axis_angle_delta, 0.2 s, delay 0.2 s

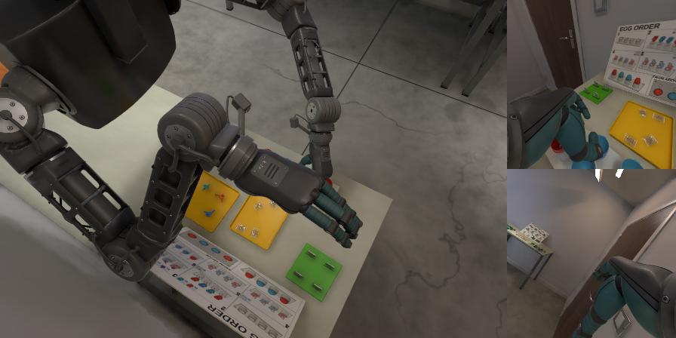R 587 -119 521, 50 1 -87, 87 0 50, 96, tips 15 -12 123, 21 106 124, 4 106 125, -13 107 122. L 477 96 98, -25 -39 -88, -83 55 -1, 17, tips 17 -25 106, 17 -69 108, 7 -44 74, -10 -40 66. Base. Camera 620 -289 995, -29 35 -89, 84 53 -7

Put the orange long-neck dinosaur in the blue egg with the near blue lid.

right position: 0.0 0.0 0.0; thumb: 0.0 0.0 0.0
left position: -5.6 -4.2 -1.3; rotation: 0.17 -0.18 -0.97 29.1; gripper: 1.6; thumb: 0.0 0.0 0.1; middle: 0.0 0.0 0.0; ring: 0.0 0.0 -0.1
